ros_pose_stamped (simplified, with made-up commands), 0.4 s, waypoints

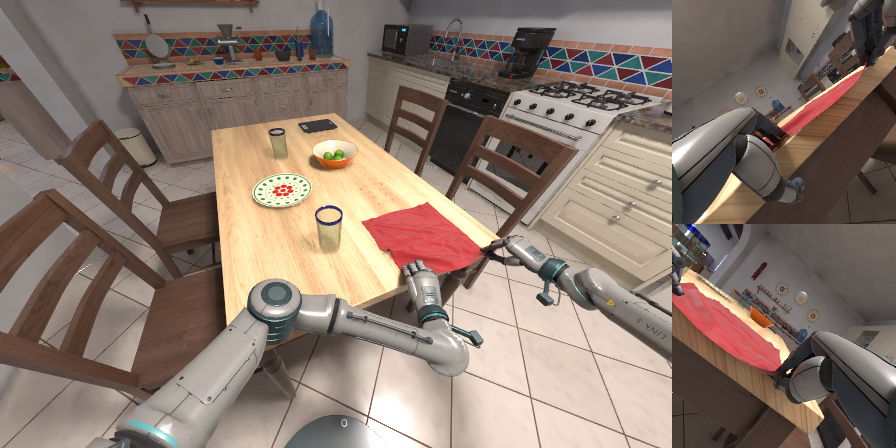R 547 -476 12, 56 28 -78, 70 33 63, 0, tips 17 47 121, 21 60 122, 4 50 124, -13 49 120, -28 51 106. L 475 -250 -14, 65 -5 -76, -75 6 -65, 63, tips 15 -10 122, 21 -88 123, 4 -88 123, -13 -85 120, -28 -86 105. Camera 131 -3 540, 73 -3 -69, -4 -100 0
right_pose: {position: {x: 0.5472, y: -0.4763, z: 0.0118}, orientation: {x: 0.503, y: 0.798, z: 0.282, w: 0.174}}
right_gripper: {position: 0.0000}
right_thumb: {thumb_x: 0.0173, thumb_y: 0.0468, thumb_z: 0.1215}
right_index: {index_x: 0.0206, index_y: 0.0602, index_z: 0.1223}
right_middle: {middle_x: 0.0043, middle_y: 0.0496, middle_z: 0.1241}
right_ring: {ring_x: -0.0126, ring_y: 0.0487, ring_z: 0.1196}
right_little: {little_x: -0.0281, little_y: 0.0509, little_z: 0.1060}
left_pose: {position: {x: 0.4747, y: -0.2500, z: -0.0144}, orientation: {x: -0.637, y: 0.687, z: -0.257, w: 0.236}}
left_gripper: {position: 0.0631}
left_thumb: {thumb_x: 0.0148, thumb_y: -0.0100, thumb_z: 0.1219}
left_index: {index_x: 0.0208, index_y: -0.0881, index_z: 0.1229}
left_middle: {middle_x: 0.0042, middle_y: -0.0880, middle_z: 0.1228}
left_ring: {ring_x: -0.0129, ring_y: -0.0854, ring_z: 0.1196}
left_little: {little_x: -0.0277, little_y: -0.0865, little_z: 0.1051}

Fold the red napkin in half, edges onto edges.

right_pose: {position: {x: 0.5480, y: -0.4765, z: 0.0111}, orientation: {x: 0.503, y: 0.798, z: 0.282, w: 0.174}}
right_thumb: {thumb_x: 0.0167, thumb_y: 0.0570, thumb_z: 0.1169}
right_index: {index_x: 0.0203, index_y: 0.0562, index_z: 0.1213}
right_middle: {middle_x: 0.0043, middle_y: 0.0440, middle_z: 0.1212}
right_ring: {ring_x: -0.0125, ring_y: 0.0483, ring_z: 0.1196}
right_little: {little_x: -0.0278, little_y: 0.0503, little_z: 0.1060}
left_pose: {position: {x: 0.4823, y: -0.2455, z: -0.0075}, orientation: {x: -0.642, y: 0.686, z: -0.251, w: 0.233}}
left_gripper: {position: 0.0520}
left_thumb: {thumb_x: 0.0148, thumb_y: -0.0143, thumb_z: 0.1219}
left_index: {index_x: 0.0210, index_y: -0.0798, index_z: 0.1227}
left_middle: {middle_x: 0.0042, middle_y: -0.0816, middle_z: 0.1229}
left_ring: {ring_x: -0.0129, ring_y: -0.0799, ring_z: 0.1196}
left_little: {little_x: -0.0277, little_y: -0.0821, little_z: 0.1062}
